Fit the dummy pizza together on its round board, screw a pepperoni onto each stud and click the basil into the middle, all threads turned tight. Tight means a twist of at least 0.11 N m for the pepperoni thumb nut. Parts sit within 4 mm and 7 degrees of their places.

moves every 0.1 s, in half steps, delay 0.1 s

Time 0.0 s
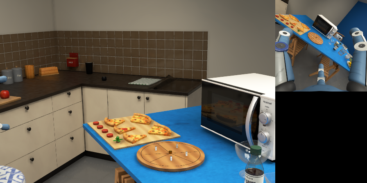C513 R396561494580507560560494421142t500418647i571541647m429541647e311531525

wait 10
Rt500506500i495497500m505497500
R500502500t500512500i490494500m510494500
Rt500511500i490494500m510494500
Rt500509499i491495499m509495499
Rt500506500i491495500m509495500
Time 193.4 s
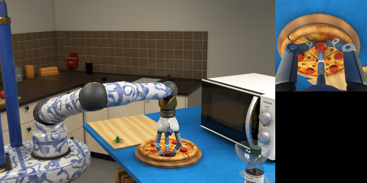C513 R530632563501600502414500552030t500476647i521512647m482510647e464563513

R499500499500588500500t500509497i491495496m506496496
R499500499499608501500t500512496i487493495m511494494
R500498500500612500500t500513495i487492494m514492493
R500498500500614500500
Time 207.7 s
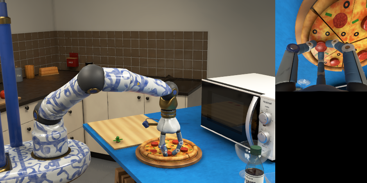C513 R530633563501600502567498575026t500479646i518511646m482510646e463550520

R499498499500606500500
R500498500500606500500
R500498500500604500500
R499498501500604500500
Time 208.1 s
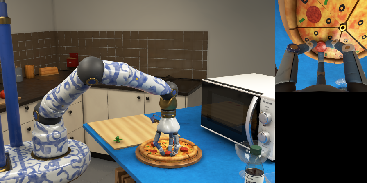C513 R530633563501600502600499506026t500479646i518511646m482510646e462544525

R499498501500606500500
R500498500500606500500
R500496500500606500500
R500496500499606499500
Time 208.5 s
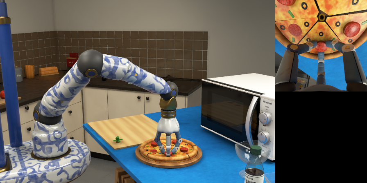C513 R530633563500600502569502428026t500479646i518511646m482510646e461538532

R500498500499606499500e498484520
R500498500500606500500e499494507
R500498500500604500500e499496504
R501498501500596500500e500500500
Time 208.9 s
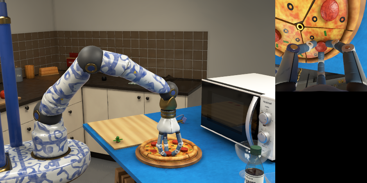C513 R530633563500600502499502400026t500479646i518510646m482510646e461536535

R501498501499584499500
R500498500500572500500
R500498500500562500500
R500496500500550500500i485496494m512490493
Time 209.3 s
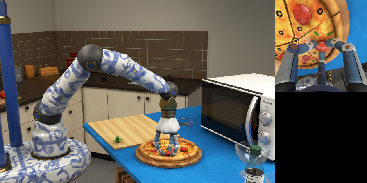C513 R530633563500600502451502413026t500479646i520509646m484512646e461535537

R500496500500540500500
R500498500500524500500i484497494m510488494
hold
Ri483498494
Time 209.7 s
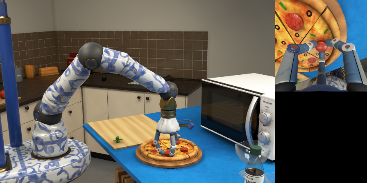C513 R530633563501600502432502427026t500479646i521509646m484512646e461533539

hold
hold
Ri482498493m509487493
R500496500
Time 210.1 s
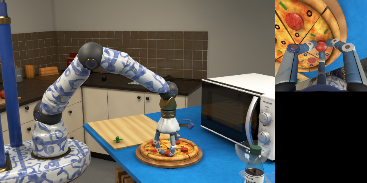C513 R530633563501600502432502427026t500479646i520510646m484512646e461533539

hold
R500496500
hold
hold
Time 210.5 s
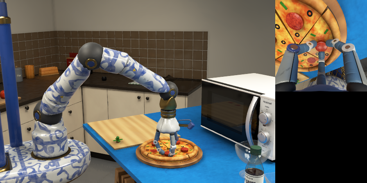C513 R530633563500600502432502427026t500479646i520510646m483511646e461533539

R500494500t500505498i491499497m505493497
Rt500499500i500499500m501500500
R500492500i501500500m500501500
R500490500t500499500i501501500m499501500
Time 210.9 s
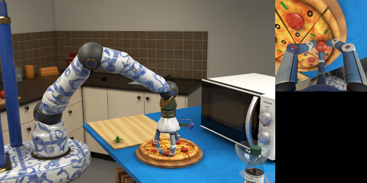C513 R530633563500600502432502427029t500478647i521510647m482512647e461533539

R500484500t500498499i501502499m499501499
R499474501500496500500t500497500i502502500m497501500
R492456506500478497500t500496500i502502500m495502500
R482442513498458493500m496501500
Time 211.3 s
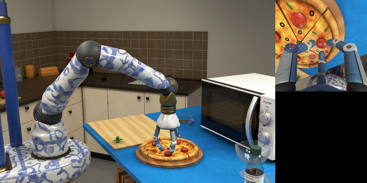C513 R530628564501600502434502425033t500476646i522512646m480513647e459532539

R456444535498438482500
R429458557498424470500
R411474570494418469500i500501500e388436528
R406486576488416472500e393448537
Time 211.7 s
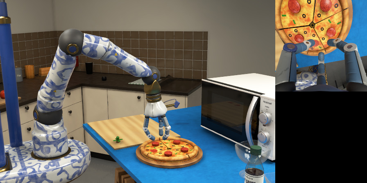C513 R519618572517599503477507403037t500473646i523513646m477514647e445521541

R406494579484416482500e413464533
R403498579481416493500e438480516
R406502579480416503500e471496489
R409506579482416513500
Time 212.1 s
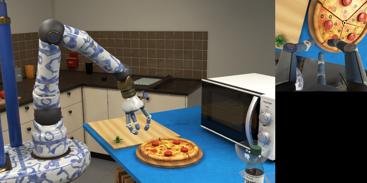C513 R496617591526597503544491411038t500473646i523514647m477514647e425513548

R413510577484416523500
R416516574487416531500e567520484
R429530563489416531500e589530488
R447544547494418527500e597538493
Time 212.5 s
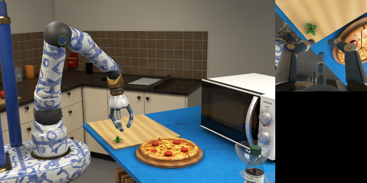C513 R480620604509600502585494447038t500473646i523514647m477514647e431515546

R471546528496432516500e579536495
R489536512500452506500
R497520503501476501500
hold
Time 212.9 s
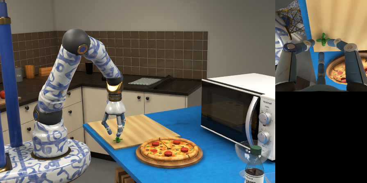C513 R474628609499600501599501489038t500473646i523514647m477514647e447521545

hold
hold
R507508504t500502500i498498500m502498500
R513518507t500504500i496497500m504497500
R510520507t500501499i498499499m502498499
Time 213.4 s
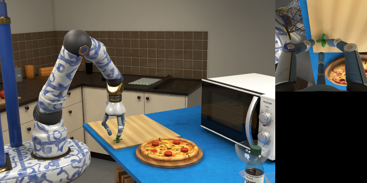C513 R475629609499600502599501489037t500474646i523513647m477513647e449522545

R503516503t500505498i493496497m507496497
R500512500t500501500i499499500m501499500
R500510500t500504499i495497498m505497498
Rt500506498i492495497m509495497
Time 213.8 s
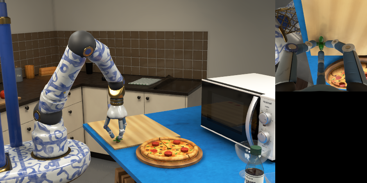C513 R476633610499600502599501489026t500478645i518510645m482510645e452523547

Rt500499501i501501501m498501501
Rt500499501i501501501m499501501
Rt500497502i505503503m494504503
Rt500500501i501500502m500500502
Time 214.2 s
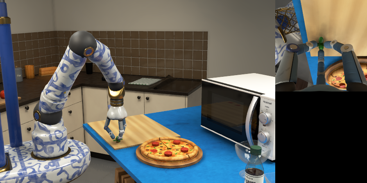C513 R476633610499600502599501489022t500479645i516509645m484509645e452523548

Rt500503501i498499501m502499501
Rt500504500i496498500m504498500
Rt500505500i495498500m505497500
Rt500505500i496498500m504497500
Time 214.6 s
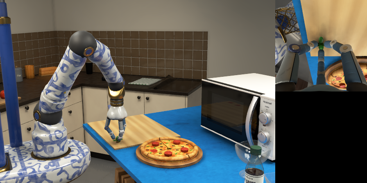C513 R476633610499600502599501489018t500482646i515508647m486509647e452523548

Rt500505500i496497500m505497500
Rt500505500i496497500m505497500
Rt500501499i498499499m502499499
Rt500507496i490494494m510494494
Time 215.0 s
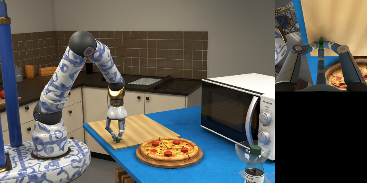C513 R476633610499600502599501489011t500486647i512507647m489506648e452523548

Rt500515492i481489487m519489487
Rt500519489i477487483m524487482
R500498500m523487483
R500494500
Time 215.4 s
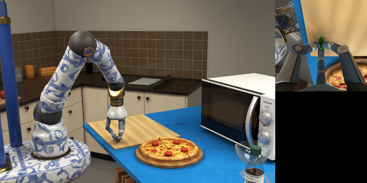C513 R476633610499600502599501489007t500488646i510506646m490506646e452523548

R501488499t500517490
R500484500
R500478500
R500474500
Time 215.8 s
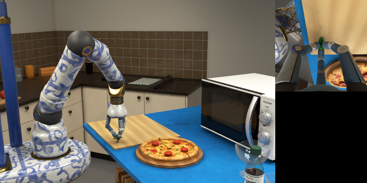C513 R476631610499600502599501489007t500488646i510506646m490506646e451523547

R501470499
R500470500
R500480500
hold
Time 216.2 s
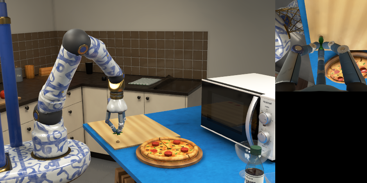C513 R476625610499600502599501489007t500488646i510506646m490506646e447521545

hold
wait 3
R500502500
hold
hold
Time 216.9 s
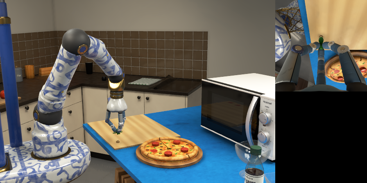C513 R476625610499600502599501489007t500488646i510506646m490506646e447521545

hold
R501484499
R508470494500502497500e487498485
R532470478504504484500
R557476463506504473500
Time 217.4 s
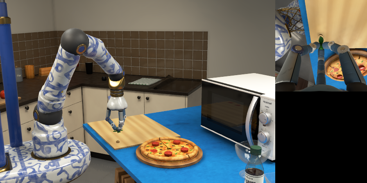C513 R477622609500600502599500489007t500488646i510506646m490506646e445521544

R574482451506504467500e453492472
R584486447505504466500e463498473
R592490441504504473500
R596494440504504484500
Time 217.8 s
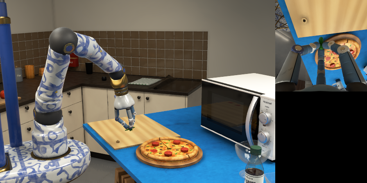C513 R492618600522597506597480485007t500488646i510506646m490506646e437520538

R599500439501502496500
R600504441497502506500
R599508442496504518500e583558474
R596514442494504527500e597570482
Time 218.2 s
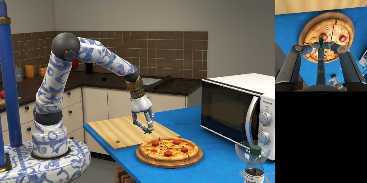C513 R516617586524597506596477483007t500488646i510506646m490506646e447529530

R589524447492504531500
R575530458492504531500
R545532476495504520500
R517532491497502509500
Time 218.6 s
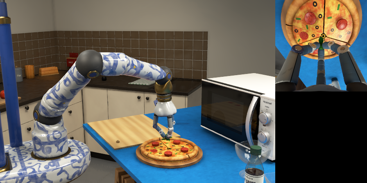C513 R533622576502600503598498480007t500488646i510506646m490506646e465543531

R501518499
hold
R501502501499500499500
hold
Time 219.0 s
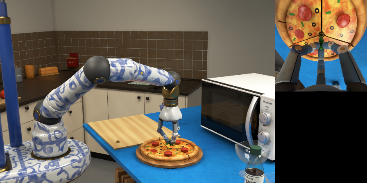C513 R533625575501600502598500480007t500488646i510506646m490506646e467544531

R499500501t500520488i475484480m526485479
R496506510t500522487i473483478m528483477
R495512520t500522486i472483477m528483476
R493516521
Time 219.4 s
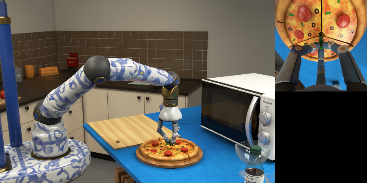C513 R533625576501600502598499480007t500488646i510506646m491505646e467544531

R496516516
R497512509
R500510503
R500510500
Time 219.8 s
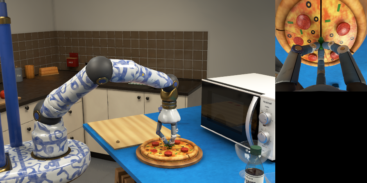C513 R532629580501600502598499480007t500488646i510506646m491505646e468545532

R500508500
R500508500
R500508500
hold
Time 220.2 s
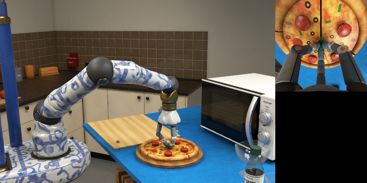C513 R532631580501600502598500480007t500488646i510506646m491505646e469546532

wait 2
R500504500
R500506500
R500510500
R500514500
R500516500
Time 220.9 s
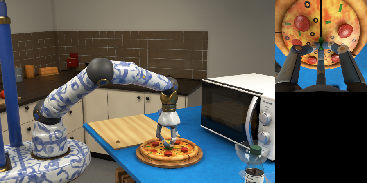C513 R532632580501600502598499480007t500488645i510506645m491505646e469546532

R500518500
R500522500
R500524500
R501526499
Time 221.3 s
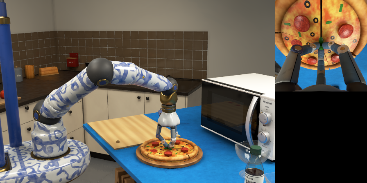C513 R532632580502600502598499480007t500488645i510506645m491505645e469546532

R503530500499500501500
hold
hold
R501522499
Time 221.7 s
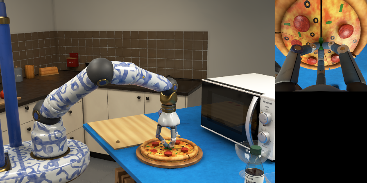C513 R532632580502600501598499480006t500488645i510506645m491505645e470546533

R501516499
R500508500
R500502500
R500500500
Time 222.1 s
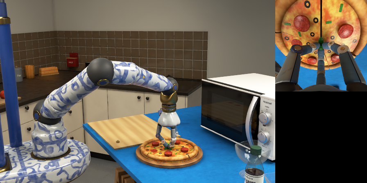C513 R532632580501600502598499480007t500488645i510506645m491505645e469546533

R500498500
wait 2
R500498500t500512494i485491490m516491490
R500496500t500501500i499500500m501500500
Rt500499500i501500500m499500500
R500494500t500499499i501500499m499500499
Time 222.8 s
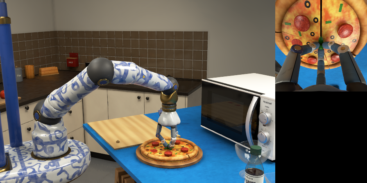C513 R532631580501600502598499480010t500486646i511506646m489506646e469546533

R500488500t500498499i501500499m499500499
R500478500t500498499i501501499m499501499
R497464500501500499500t500491500i508505500m491506500
R487448499501500496500t500485501i513508501m486509501
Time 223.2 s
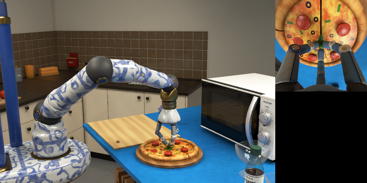C513 R532628580501600502598499480014t500483645i513507645m488506645e468545533

R462434497500500486500t500482501i517510501m483510501
R436424495501500476500t500486501i514508501m486508501
R418420494502500472500e369416484
R415422494502500472500e358428489
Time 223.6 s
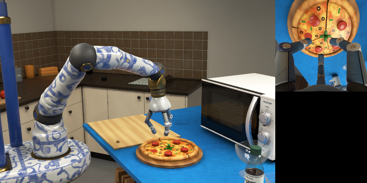C513 R521611579517598502597483480056t500463646i531518646m469518647e447529530

R431440495501500476500i502501500e380450496
R450458497501500482500
R476478499
hold
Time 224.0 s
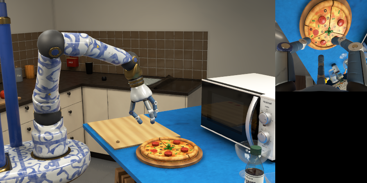C513 R510602578531595502593470480059t500462647i532519646m468518647e429522530

hold
hold
hold
R500498500
hold
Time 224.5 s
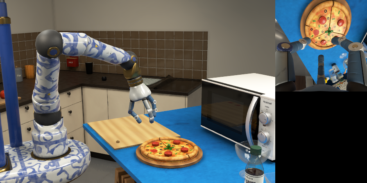C513 R510602578530595502593471480059t500462647i533519646m468518647e428521530

hold
hold
hold
hold
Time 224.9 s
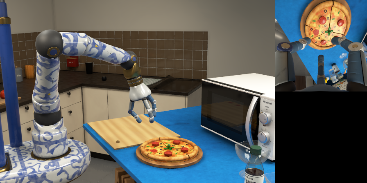C513 R510602578530595502593471480059t500462647i533519646m468518647e428521530

hold
hold
hold
hold
